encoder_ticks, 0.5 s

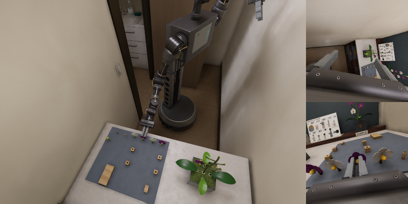R joints -18 6 55 88 6 -3 19, 229 -765 56, 47 -87 -14, -88 -47 0, 11. L joints 166 2 -112 87 -48 40 -152, 459 -57 731, 56 -31 -77, 8 -90 43, 110. Torso joints 867. Base. Camera 656 -996 1096, -46 39 -80, 70 71 -6
1845,2116,2670,3053,2114,2013,2260,11,3933,2073,775,3036,1498,2507,315,110,867,0,0,2048

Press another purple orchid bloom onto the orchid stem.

1839,2115,2673,3079,2111,1990,2262,0,3933,2073,775,3037,1498,2507,315,110,867,0,0,2048
